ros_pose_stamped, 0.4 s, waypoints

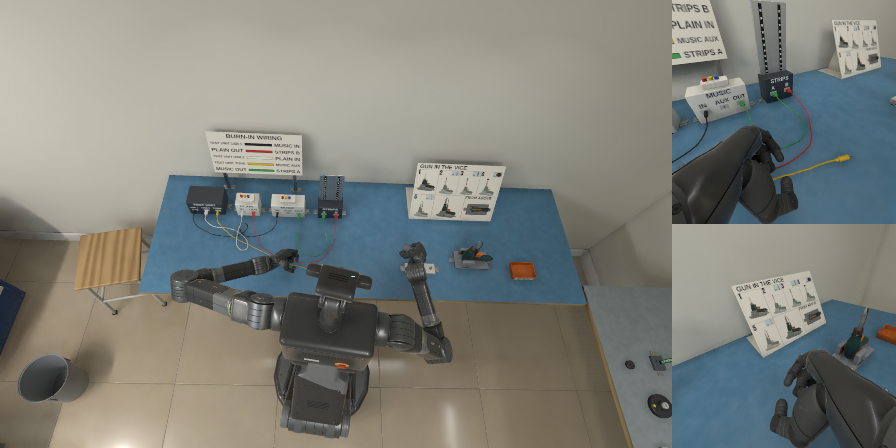R 456 -285 172, 47 44 -76, 68 -73 0, 10, tips 18 29 106, 18 65 108, 6 43 74, -10 40 66, -21 39 60. L 349 184 66, -6 -57 -82, -99 10 0, 12, tips 17 -28 107, 17 -66 108, 6 -43 74, -10 -40 66, -21 -39 59. Base. Camera -338 -3 1710, 49 2 -87, 14 -99 5
right_pose: {position: {x: 0.4559, y: -0.2848, z: 0.1715}, orientation: {x: -0.874, y: -0.345, z: -0.319, w: 0.128}}
right_gripper: {position: 0.0096}
right_thumb: {thumb_x: 0.0176, thumb_y: 0.0294, thumb_z: 0.1060}
right_index: {index_x: 0.0178, index_y: 0.0648, index_z: 0.1083}
right_middle: {middle_x: 0.0060, middle_y: 0.0432, middle_z: 0.0739}
right_ring: {ring_x: -0.0098, ring_y: 0.0401, ring_z: 0.0661}
right_little: {little_x: -0.0210, little_y: 0.0393, little_z: 0.0595}
left_pose: {position: {x: 0.3489, y: 0.1840, z: 0.0662}, orientation: {x: 0.640, y: -0.708, z: 0.200, w: 0.221}}
left_gripper: {position: 0.0115}
left_thumb: {thumb_x: 0.0170, thumb_y: -0.0280, thumb_z: 0.1066}
left_index: {index_x: 0.0175, index_y: -0.0656, index_z: 0.1082}
left_middle: {middle_x: 0.0064, middle_y: -0.0434, middle_z: 0.0744}
left_ring: {ring_x: -0.0099, ring_y: -0.0398, ring_z: 0.0659}
left_little: {little_x: -0.0211, little_y: -0.0389, little_z: 0.0594}
base: {forward: 0.0000, left: 0.0000, turn_left: 0.000}

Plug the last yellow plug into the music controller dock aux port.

right_pose: {position: {x: 0.4561, y: -0.2845, z: 0.1715}, orientation: {x: -0.874, y: -0.345, z: -0.319, w: 0.127}}
right_gripper: {position: 0.0098}
right_thumb: {thumb_x: 0.0177, thumb_y: 0.0287, thumb_z: 0.1062}
right_index: {index_x: 0.0178, index_y: 0.0646, index_z: 0.1082}
right_middle: {middle_x: 0.0060, middle_y: 0.0435, middle_z: 0.0737}
right_ring: {ring_x: -0.0098, ring_y: 0.0398, ring_z: 0.0660}
right_little: {little_x: -0.0207, little_y: 0.0393, little_z: 0.0596}
left_pose: {position: {x: 0.3490, y: 0.1843, z: 0.0661}, orientation: {x: 0.640, y: -0.708, z: 0.201, w: 0.222}}
left_gripper: {position: 0.0114}
left_thumb: {thumb_x: 0.0170, thumb_y: -0.0279, thumb_z: 0.1066}
left_index: {index_x: 0.0175, index_y: -0.0654, index_z: 0.1082}
left_middle: {middle_x: 0.0056, middle_y: -0.0435, middle_z: 0.0741}
left_ring: {ring_x: -0.0100, ring_y: -0.0397, ring_z: 0.0659}
left_little: {little_x: -0.0208, little_y: -0.0389, little_z: 0.0594}
base: {forward: -0.0009, left: -0.0634, turn_left: -0.028}
